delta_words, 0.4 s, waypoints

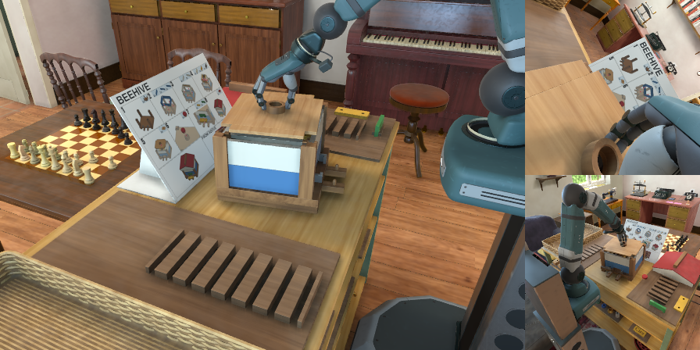R 34 387 961, 0 98 19, -100 -1 5, 42, tips 15 19 124, 22 76 125, 4 75 125. Base. Camera 611, 0 53 85, 100 0 0

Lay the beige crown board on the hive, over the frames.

R down 3 away 1 tipnear 1 cw 2 close 15t501521495i499486497m500492498 B500500500
